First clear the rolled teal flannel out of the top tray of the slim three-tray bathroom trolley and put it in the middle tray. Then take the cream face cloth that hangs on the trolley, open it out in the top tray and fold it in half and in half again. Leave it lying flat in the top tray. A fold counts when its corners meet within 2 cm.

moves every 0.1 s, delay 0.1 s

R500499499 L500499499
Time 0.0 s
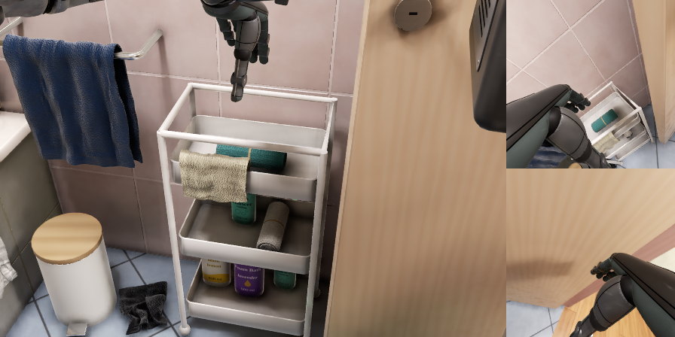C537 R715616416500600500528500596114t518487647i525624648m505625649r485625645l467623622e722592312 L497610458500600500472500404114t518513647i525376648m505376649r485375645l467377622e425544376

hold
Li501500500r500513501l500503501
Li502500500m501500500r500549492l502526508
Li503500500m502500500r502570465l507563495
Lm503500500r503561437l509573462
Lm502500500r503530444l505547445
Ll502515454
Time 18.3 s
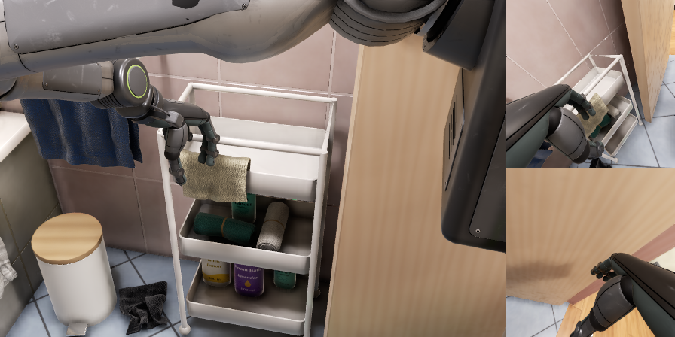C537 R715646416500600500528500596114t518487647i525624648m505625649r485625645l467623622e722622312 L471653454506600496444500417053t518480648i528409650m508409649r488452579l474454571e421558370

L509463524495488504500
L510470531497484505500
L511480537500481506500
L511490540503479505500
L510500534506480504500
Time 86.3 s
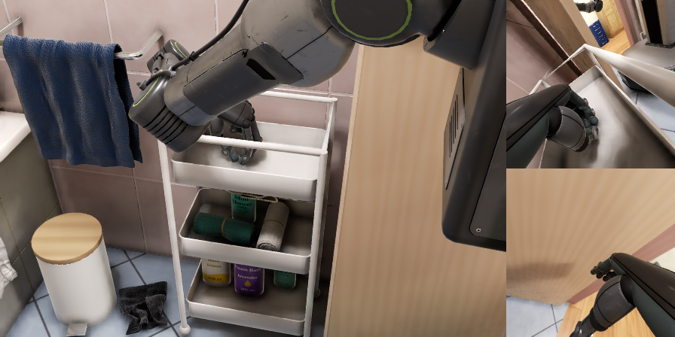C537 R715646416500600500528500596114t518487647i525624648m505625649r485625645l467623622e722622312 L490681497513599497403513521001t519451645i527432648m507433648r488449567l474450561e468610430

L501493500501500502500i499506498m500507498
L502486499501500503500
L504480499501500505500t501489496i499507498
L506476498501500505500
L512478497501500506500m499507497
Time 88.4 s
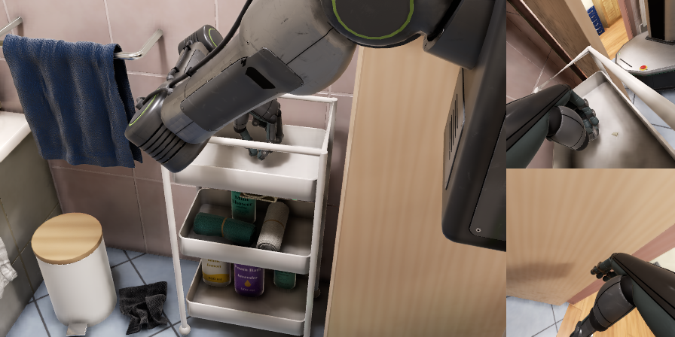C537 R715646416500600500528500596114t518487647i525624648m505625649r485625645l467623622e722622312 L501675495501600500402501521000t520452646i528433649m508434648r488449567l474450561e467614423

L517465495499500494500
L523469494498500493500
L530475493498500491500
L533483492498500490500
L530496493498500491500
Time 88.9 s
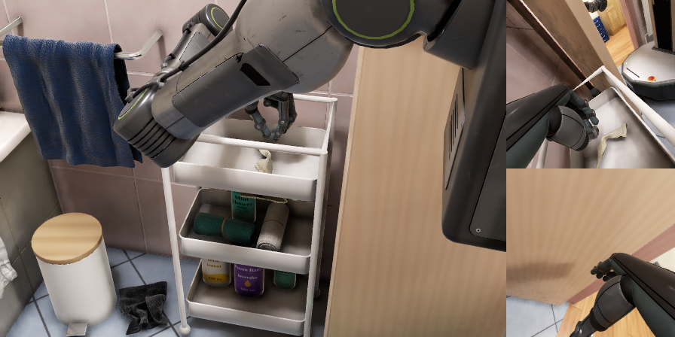C537 R715646416500600500528500596114t518487647i525624648m505625649r485625645l467623622e722622312 L509662493509600499403509521000t520452646i528433649m508434648r488449567l474450561e464612422

L521510494498500493500
L502517499500500499500
L484519503501500504500
L472519505502500508500
L468519506502500510500
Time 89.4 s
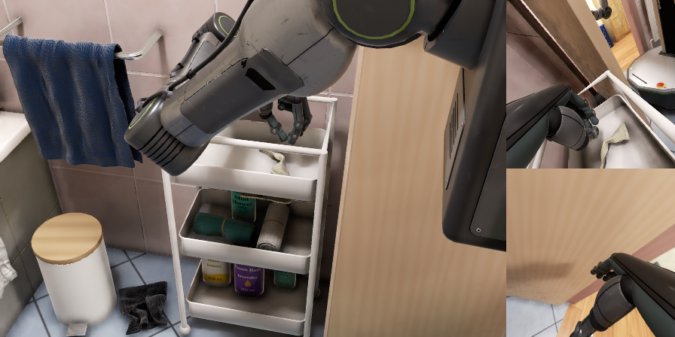C537 R715646416500600500528500596114t518487647i525624648m505625649r485625645l467623622e722622312 L515664492515599497403515520000t520451646i528433649m508434648r488449567l474450561e467615422

L468522506502500511500
L470524506502500512500
L477523504502500510500
L484520502502500508500
L491513501
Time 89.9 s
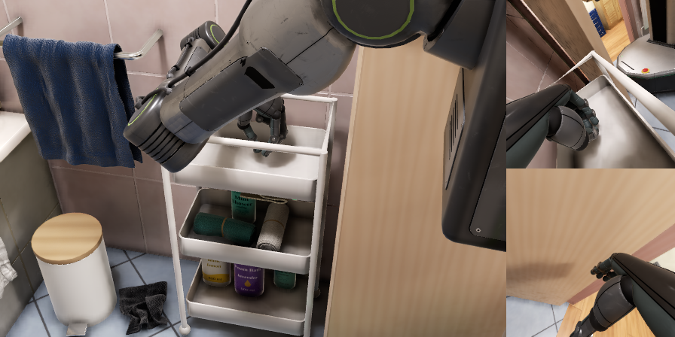C537 R715646416500600500528500596114t518487647i525624648m505625649r485625645l467623622e722622312 L503673494502600499402502521000t520452646i528433649m508434648r488449567l474450561e467614423

hold
hold
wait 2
Lt500491497i499505498m499504498r500500501l500500501
Lt499507500i500492500m499491500r500502503l501502503
Lt498525502i500480501m500479501r500502506l501503506
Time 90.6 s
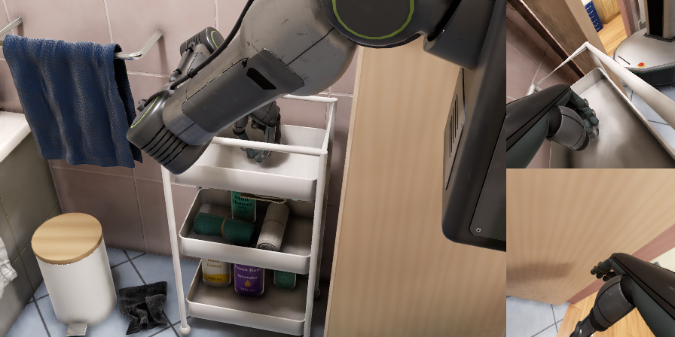C537 R715646416500600500528500596114t518487647i525624648m505625649r485625645l467623622e722622312 L500677495497600501402497521000t520452646i528433649m508434648r488449567l474450561e468615423

Lt498531502i500474501m500478501r500502510l501503509
Lt499526502i501479501m500479501r500501508
hold
Lt500504500r500500502
hold
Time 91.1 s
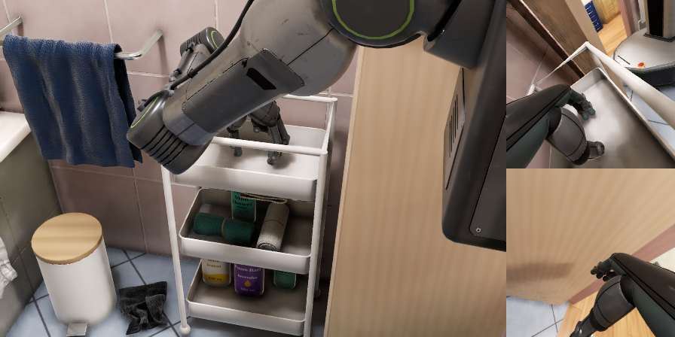C537 R715646416500600500528500596114t518487647i525624648m505625649r485625645l467623622e722622312 L500677495497600501402497521058t518483648i528406650m507407649r488452577l474454570e468615423

hold
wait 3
L500495499
L500487499
L503480499500500499500
L508476497500500497500
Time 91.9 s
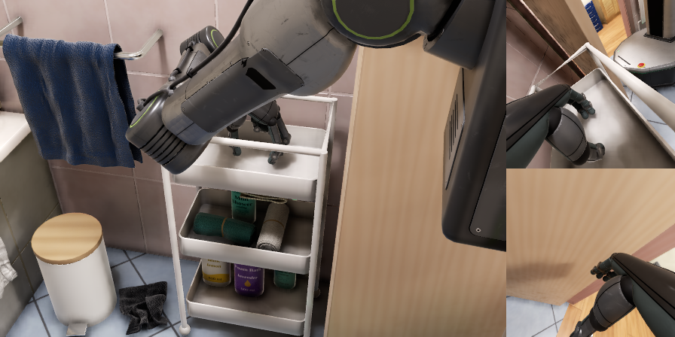C537 R715646416500600500528500596114t518487647i525624648m505625649r485625645l467623622e722622312 L500676495497600501402497521060t518483648i529405650m507405649r488452578l474454571e468615423

L513479496499500496500
L514485495499500496500
L512492496499500496500
hold
hold
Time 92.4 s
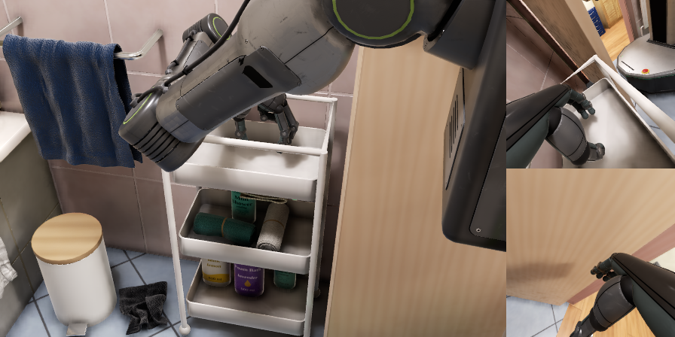C537 R715646416500600500528500596114t518487647i525624648m505625649r485625645l467623622e722622312 L504669494501600500402501521060t518483648i529405650m507405649r488452578l474454571e466614422

hold
L501499499
hold
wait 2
L500507499
L501515500
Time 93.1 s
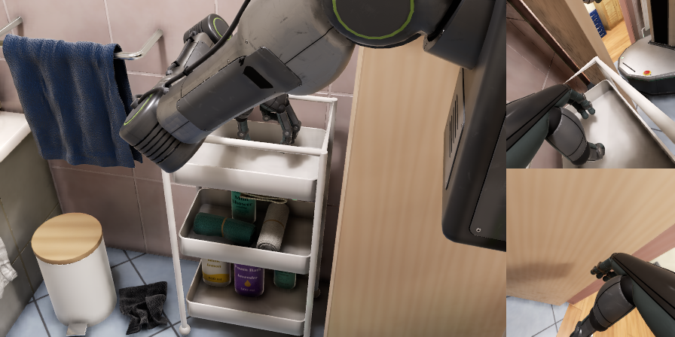C537 R715646416500600500528500596114t518487647i525624648m505625649r485625645l467623622e722622312 L505669493503600500402503521060t518483648i529405650m507405649r488452578l474454571e466614422

L501522500
L502524500
L501522500
L501518499
L501511499
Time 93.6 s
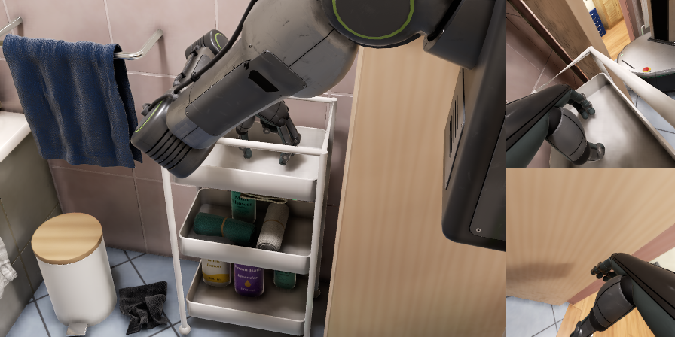C537 R715646416500600500528500596114t518487647i525624648m505625649r485625645l467623622e722622312 L506678493503600499402503520060t518483648i529405650m507405649r488452578l474454571e470617422

L500505499
hold
hold
L499501500500495500500
L498500500500489500500i499500499
L497500500500482500500
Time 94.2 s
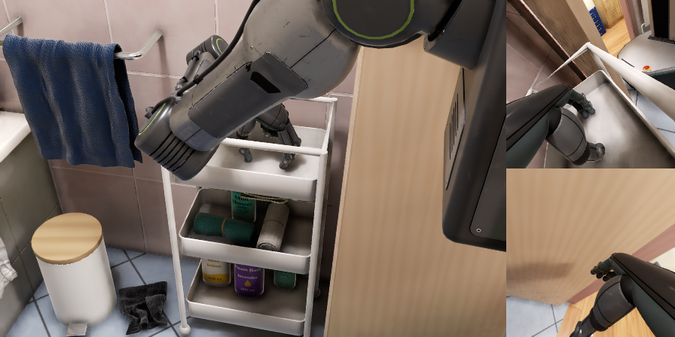C537 R715646416500600500528500596114t518487647i525624648m505625649r485625645l467623622e722622312 L506680494503600500402503520060t518483648i529405650m507405649r488452578l474454571e471618422

L496500500500478500500t501500500
L496500500500476500500
L496500499500475500500
L496500499501475500500i500501500
L496500499501475500500
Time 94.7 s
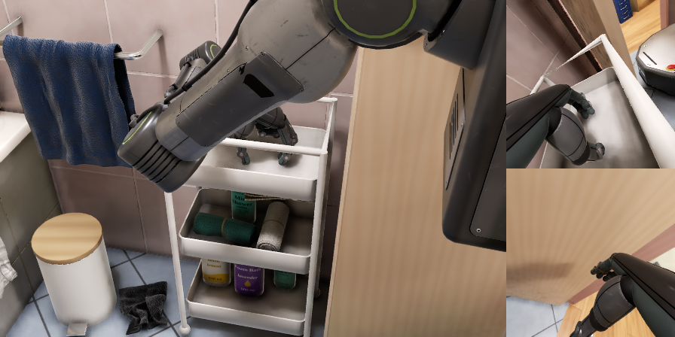C537 R715646416500600500528500596114t518487647i525624648m505625649r485625645l467623622e722622312 L504680494502600500400502491060t517483648i528405649m507405649r488452578l474454571e465618414

L495500500501475500500
L496500500500475500500t501501500
L496500500500475499500
L496500499500475499500i501500501
L496500499501475500500
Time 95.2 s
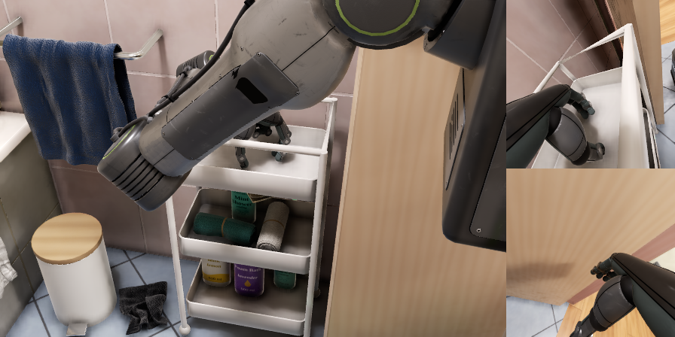C537 R715646416500600500528500596114t518487647i525624648m505625649r485625645l467623622e722622312 L503680494502600500410502457060t518483648i528406649m507405649r488452578l474454571e461618405

L496500498501475500500
L496500498501475500500m500501499
L495501497500475500500
L494500495500475500500
L494500494500475500500
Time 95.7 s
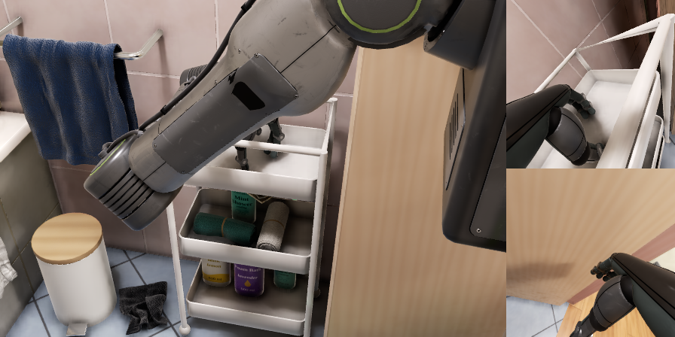C537 R715646416500600500528500596114t518487647i525624648m505625649r485625645l467623622e722622312 L501680494501600501430502429060t518483648i529406650m507406648r488452578l474454571e458619396

L493500492500475501500i499500500
L493500492500475501500m500500501
L492500492500475501500i499499499m500499501
L493500492499476500500
L494500493499479500500
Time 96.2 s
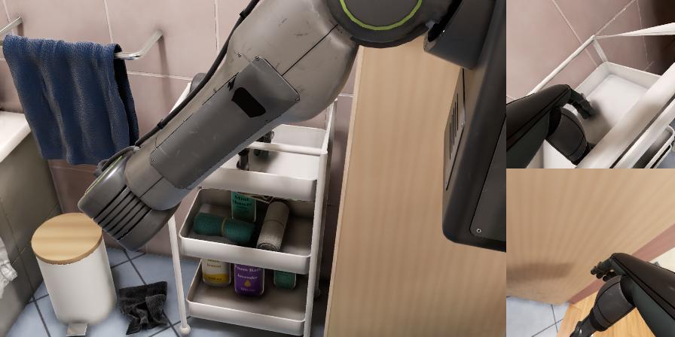C537 R715646416500600500528500596114t518487647i525624648m505625649r485625645l467623622e722622312 L498680492500600501459501409060t518483648i528406649m508405649r488452578l474454571e458621389

L495500494500484500500
L496500496500490501500
Li500501500
hold
L500500499500499500500
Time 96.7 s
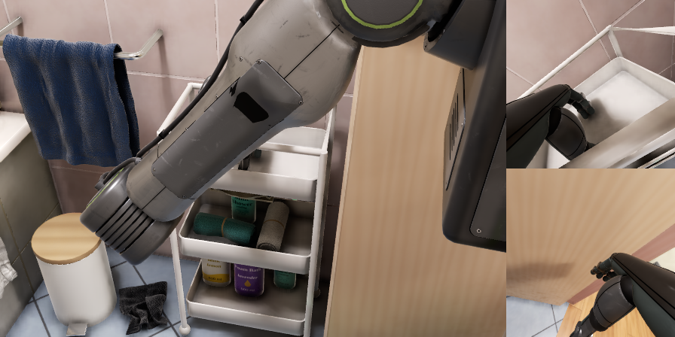C537 R715646416500600500528500596114t518487647i525624648m505625649r485625645l467623622e722622312 L496680490500600501478501402061t518483648i528405649m508405649r488452578l474454571e459623385

hold
Li500501501
Lm500501500
L500495500499501500500t500497500i500503500m500504500
L502486501498503501500t500493500i500506500m500507500
L503478503497508501500t500490500
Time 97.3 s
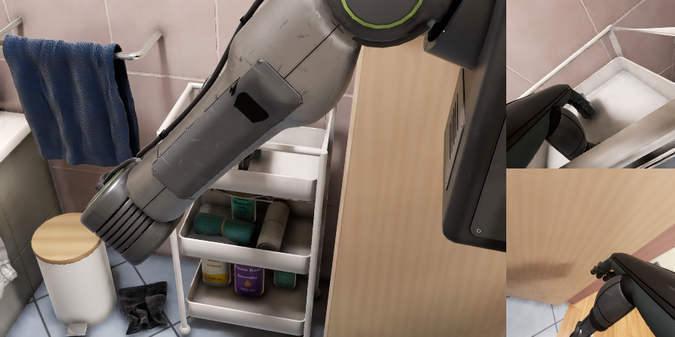C537 R715646416500600500528500596114t518487647i525624648m505625649r485625645l467623622e722622312 L496679490500600500479500402058t518482648i528407649m507407649r488452578l474454571e459623385

L505475503497513501500t499496500i500505500m500505500
L506478501497518501500t499497500i500505500m500505500
L506487498498521501500t500501500i500501500m500501500
L506493497499523501500t500495499i500503499m500502499r500500499l501500499
L506497496499524500500t500499500i500502500m500501500r500500501l501500500
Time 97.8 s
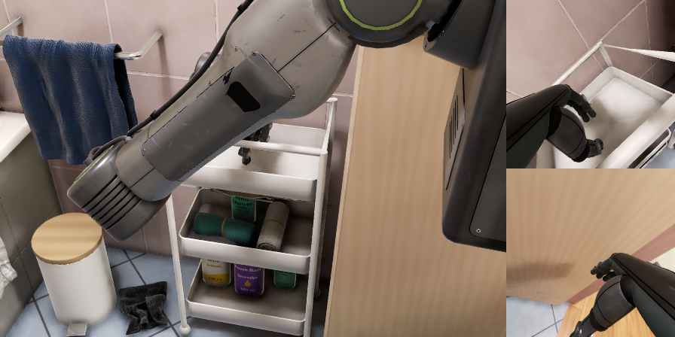C537 R715646416500600500528500596114t518487647i525624648m505625649r485625645l467623622e722622312 L498672490497600497458496409044t518476648i528414649m507414649r488452578l474454571e455618391

L506498496499525500500i500501500m500501500
L506500496499525500500t500497500i500502500m500502500r500500499
L506500496500525500500t500499500i500501500m500501500r500501500
L506499496500524500500t500498500r500500499
L505499496500524500500t500501500r500500501
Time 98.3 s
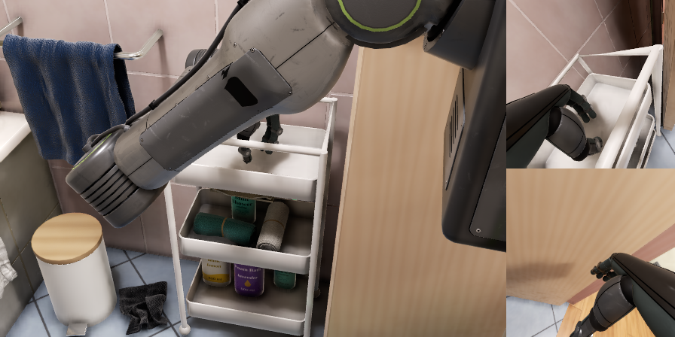C537 R715646416500600500528500596114t518487647i525624648m505625649r485625645l467623622e722622312 L501672489496600497429495429038t518472648i528416649m507416649r488452578l475454571e454616395

L505499495499524501500
L505499495499525501500
L506499496499525501500
L506499496500524500500
L506500496500524500500
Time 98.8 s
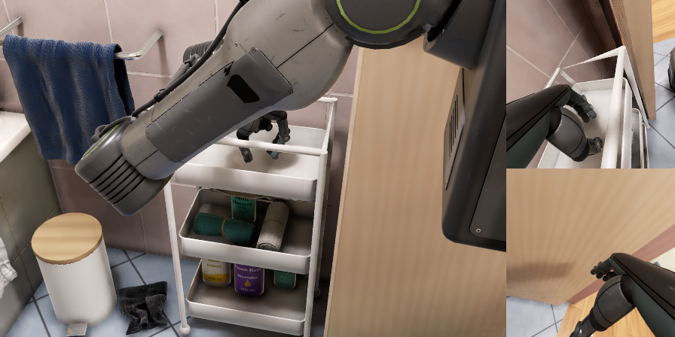C537 R715646416500600500528500596114t518487647i525624648m505625649r485625645l467623622e722622312 L503672487493600498409493458039t518473648i528416649m507416649r488452579l475454571e455615400

L506500495499524501500
L506500495499524501500
L507499495499524501500
L506499495499524501500
L506500496499525501500
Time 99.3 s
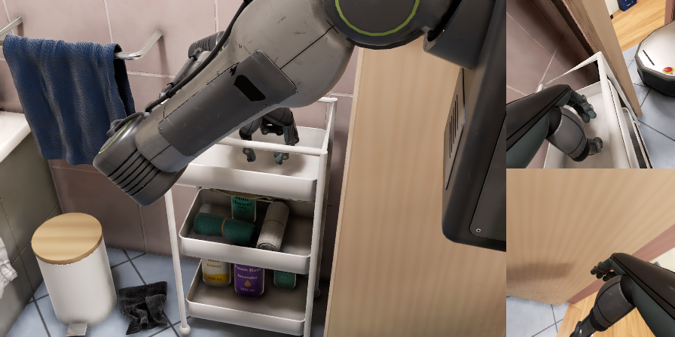C537 R715646416500600500528500596114t518487647i525624648m505625649r485625645l467623622e722622312 L505672485492600501401492491039t518473648i528416649m507416649r488452579l475454571e460617407

L505502495499525501500
L506507496499522500500
L504515496499517500500
L503520498500511500500
L501522498500506501500
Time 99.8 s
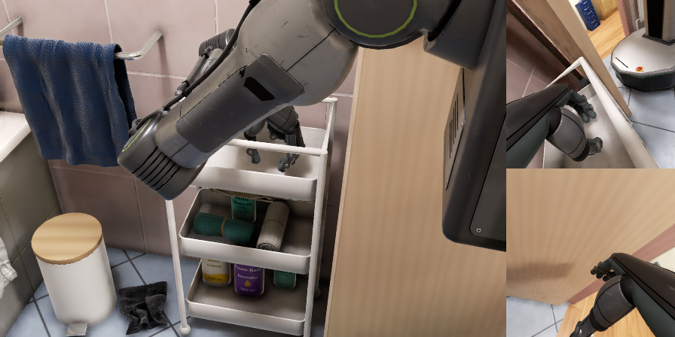C537 R715646416500600500528500596114t518487647i525624648m505625649r485625645l467623622e722622312 L508675484492600502403492522039t518473648i528416649m507416649r488452579l475454571e466619413

L500517499
hold
L500503499500500500500
hold
L500500500
Lt500499500
hold
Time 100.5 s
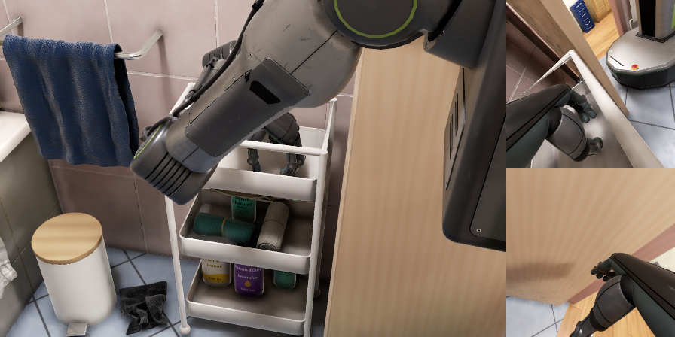C537 R715646416500600500528500596114t518487647i525624648m505625649r485625645l467623622e722622312 L508681484492600502404491526039t518473648i528416649m507416649r488452579l475454571e470622413

L500500499i500501500m500501500
Lt500496500i500505500m500504500
hold
Lt500496500i500505500m500504500
Lt500496500i500505500m500504500
Lt500496500i500505500m500504500
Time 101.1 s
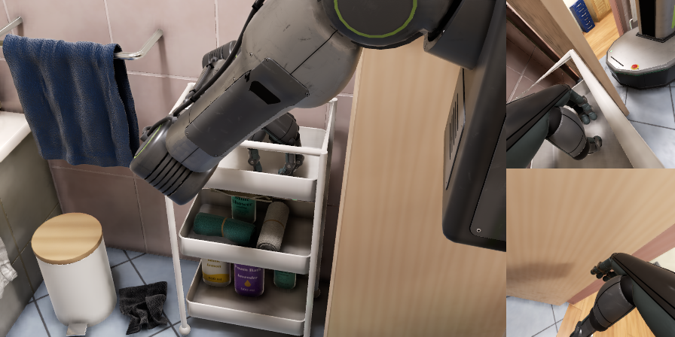C537 R715646416500600500528500596114t518487647i525624648m505625649r485625645l467623622e722622312 L508681484492600502404491526032t518470648i528421649m507420649r488452579l475454571e470622413

Lt500495500i500505500m500504500
Lt500495500i500505500m500505500
Lt500495500i500505500m500505500
Lt500494500i500505500m500505500
Lt500494500i500506500m500505500
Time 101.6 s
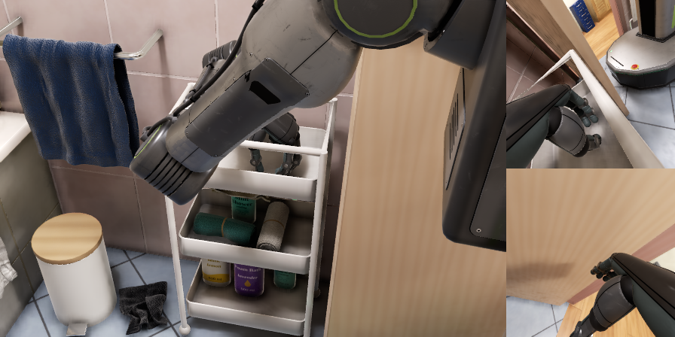C537 R715646416500600500528500596114t518487647i525624648m505625649r485625645l467623622e722622312 L508681484492600503404491526021t518466648i528429650m507427649r488452579l475454571e470622413

Lt500493499i500506499m500505500
Lt500495499i500507499m500505500
Lt500497499i500507499m500505500
Lm500506500
Lt501497499i499507499m500506499
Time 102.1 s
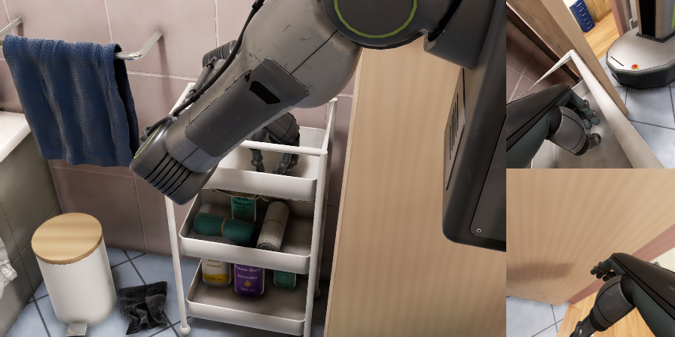C537 R715646416500600500528500596114t518487647i525624648m505625649r485625645l467623622e722622312 L508681484492600503404491526014t517465649i529434650m508433650r488452579l475454571e470622413

Li499507499m500507499
Li499505499m500507499
Li499502499m500506499
Lt501492498i498505498m499502498
Lt502487497i498507498m499503497r500500497l500499498
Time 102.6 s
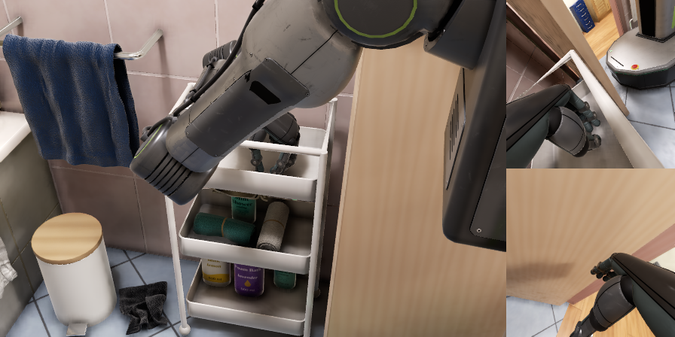C537 R715646416500600500528500596114t518487647i525624648m505625649r485625645l467623622e722622312 L508681484492600502404491526012t517468649i529437650m508439650r488452579l475454571e470622413

Lt502486497i498507498m499504497r500500496l501500497
hold
Li499505498r500500496l501499497
Ll501500497
Lr500500497
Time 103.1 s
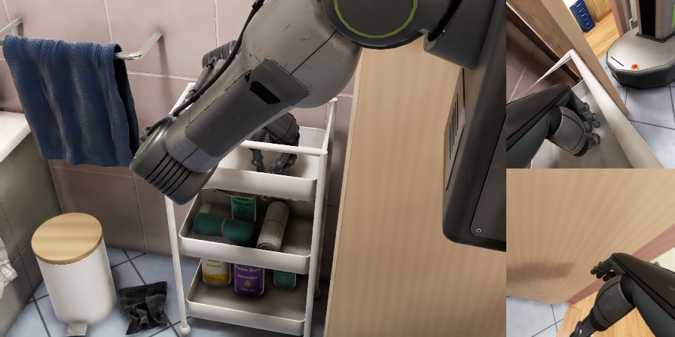C537 R715646416500600500528500596114t518487647i525624648m505625649r485625645l467623622e722622312 L508681484492600502404491526007t516465648i528440649m507439649r488452574l475453567e470622413

Lr500499497l500500497
Lr500499497
Lr500499497l500499497
L498495500r499499497l500499498
L496486501501500499500l500499498
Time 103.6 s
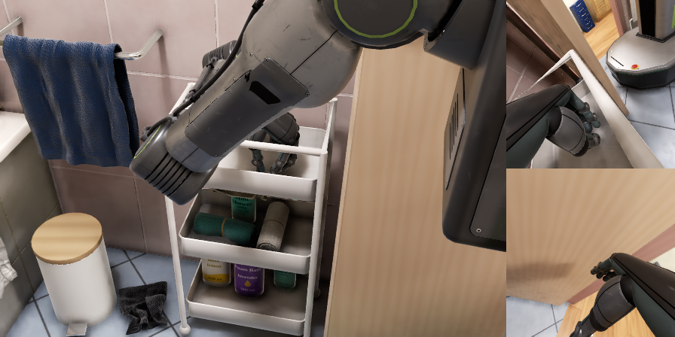C537 R715646416500600500528500596114t518487647i525624648m505625649r485625645l467623622e722622312 L508681484492600502404491526007t516465648i529440649m507439649r489451569l475452563e470622413

L492477502r499499498l500499499
L487470502501500499500r500498498l500499499
L482468504501500499500l500499499
L476471506r500498499
L471479507
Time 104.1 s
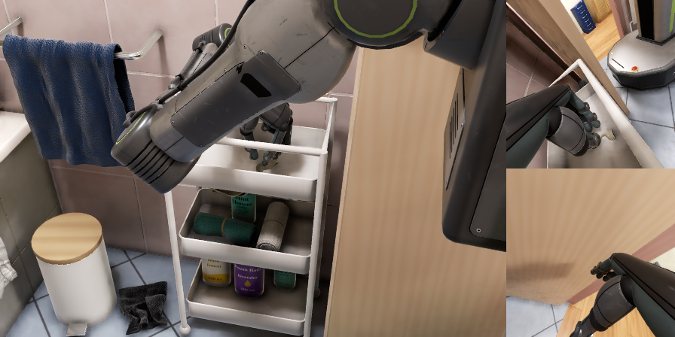C537 R715646416500600500528500596114t518487647i525624648m505625649r485625645l467623622e722622312 L503671485493600504404492525007t516464648i529440649m507439649r488449567l474451561e464617414

L467491509
L466504509499500501500
L468515508
L474520506499501501500
L480521504
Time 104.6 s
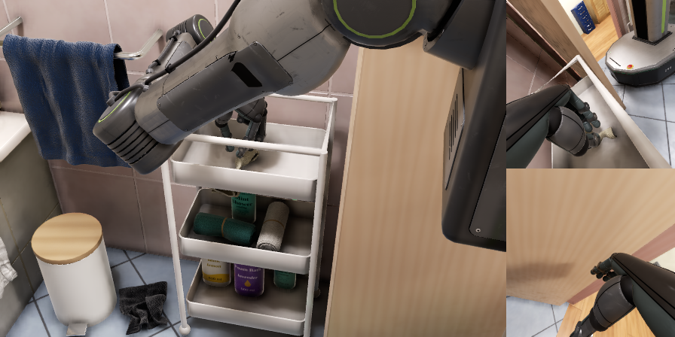C537 R715646416500600500528500596114t518487647i525624648m505625649r485625645l467623622e722622312 L490671489493600503404492526007t516464648i529440649m507439649r488449567l474451560e458610417

L488516502
L494509501500500501500
hold
hold
hold
L502491499
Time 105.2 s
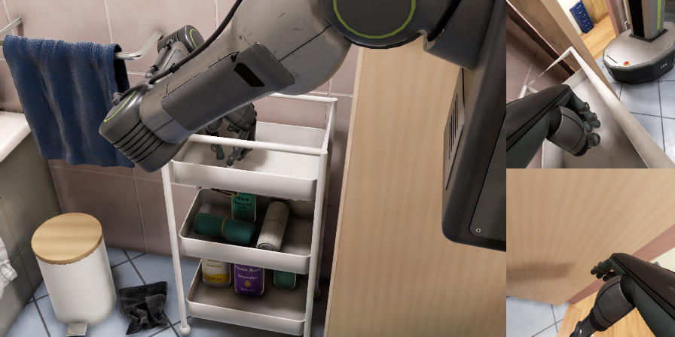C537 R715646416500600500528500596114t518487647i525624648m505625649r485625645l467623622e722622312 L486676490492600502404492526007t516464648i529440649m507439649r488449567l474451560e460611418

L505484498
L511480496
L515483495
L513494496
L508506497
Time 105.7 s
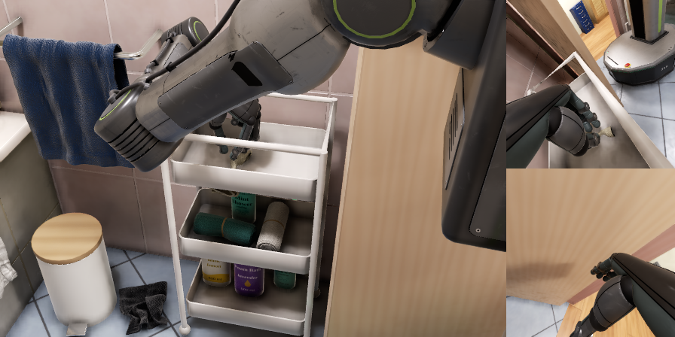C537 R715646416500600500528500596114t518487647i525624648m505625649r485625645l467623622e722622312 L489671489492600503404491526007t516464648i529440649m507439649r488449567l474451560e459610417

L501514499
L497516500
L496511500
hold
hold
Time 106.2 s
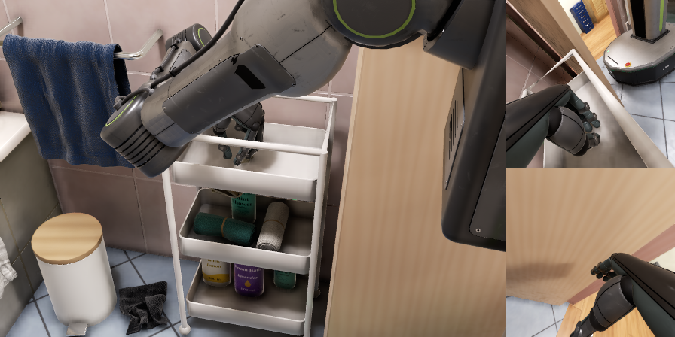C537 R715646416500600500528500596114t518487647i525624648m505625649r485625645l467623622e722622312 L490675489492600502404491526007t516464648i529440649m507439649r488449567l474451560e461612417

hold
Lm500504498
Lt502492498i499499500m500499499r500501502l501501502
Lt502498499i500489500m500490500r500501505l501502507
Lt502502500i501483500m500484500r500504508l501502506
Lt502504500i500483500m500485500r500502509l500501504
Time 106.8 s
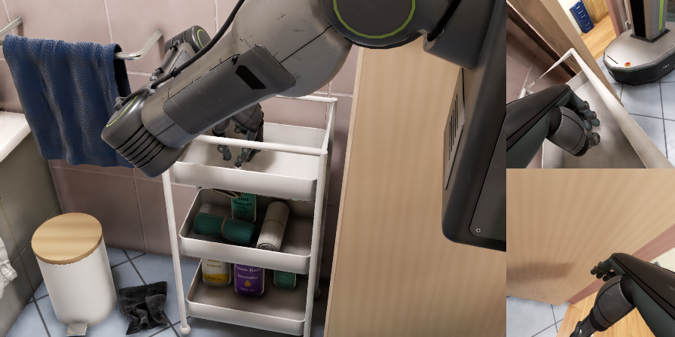C537 R715646416500600500528500596114t518487647i525624648m505625649r485625645l467623622e722622312 L490676489492600502404491526012t517463648i528434650m507433649r488450570l475452564e461612417

Lt501505500i499488499m500490500l500500502
Lt500502500i499496500m500497500l500500502
Lr500500502
Li500502500l500500502
hold
L500498499i500501500l501500502
L500491500
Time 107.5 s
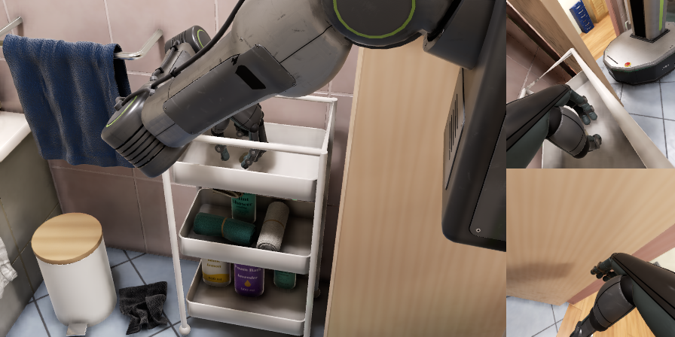C537 R715646416500600500528500596114t518487647i525624648m505625649r485625645l467623622e722622312 L490676489492600502404491526028t518467648i528421649m508421649r488452579l474453569e461612417

L500482500500500499500
L500473500l500501501
L500469499
L500472499500500499500
L500478499
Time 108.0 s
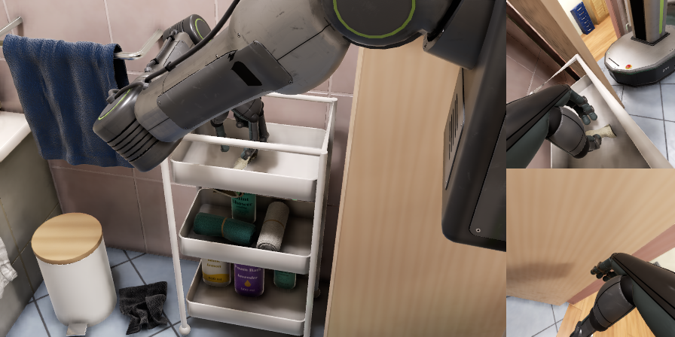C537 R715646416500600500528500596114t518487647i525624648m505625649r485625645l467623622e722622312 L490670489492600502404492526028t518467648i528422649m508421649r488452579l475453571e458609417

L500487499
hold
hold
hold
hold
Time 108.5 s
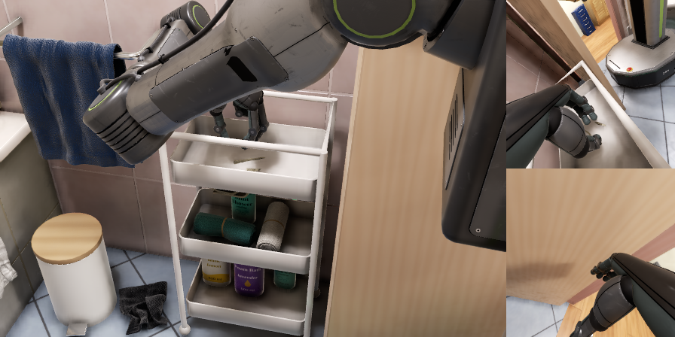C537 R715646416500600500528500596114t518487647i525624648m505625649r485625645l467623622e722622312 L489663489493600502404493526028t518467648i528422649m508421649r488452579l474454571e455606418

hold
hold
hold
hold
hold
L508502497t500501500i500499500m500499500
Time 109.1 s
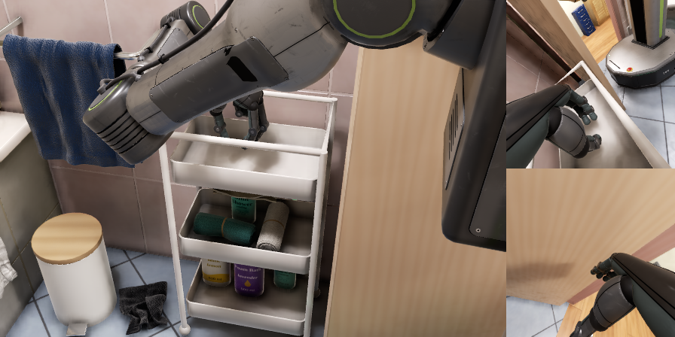C537 R715646416500600500528500596114t518487647i525624648m505625649r485625645l467623622e722622312 L490663489493600502404493526028t518467648i528422649m508421649r488452579l474454571e455606418

L518506495500499500500t500502500i500498500m500498500
L531512491
L540517489500499501500
L546522487500499501500
L545525488
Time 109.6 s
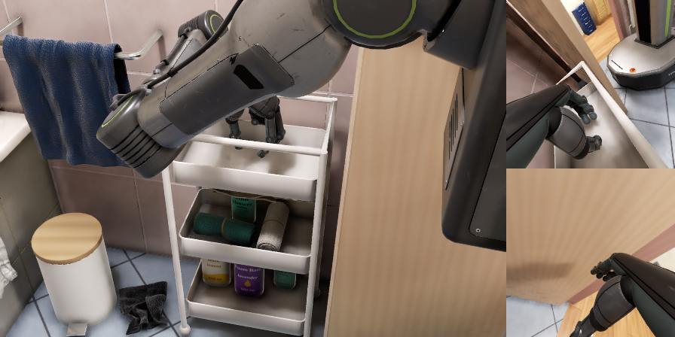C537 R715646416500600500528500596114t518487647i525624648m505625649r485625645l467623622e722622312 L500668486493600502404492525032t518469648i528420649m508419649r488452579l474454571e460612416

L534526491
L521526494
L509524497
L503520498
L501513499
